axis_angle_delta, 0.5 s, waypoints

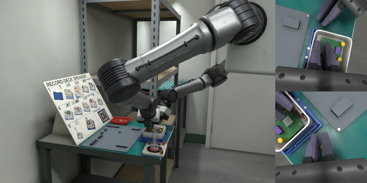R 460 -8 24, 14 60 -79, 97 -23 0, 8. L 427 72 54, 28 -61 -74, -91 -42 0, 8. Base. Camera -149 964 410, 58 -79 -18, -81 -59 1

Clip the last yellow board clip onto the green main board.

right position: 0.0 0.0 0.0; gripper: 0.0
left position: 0.0 0.0 -1.1; gripper: 0.0
base: 0.0 0.0 0.0
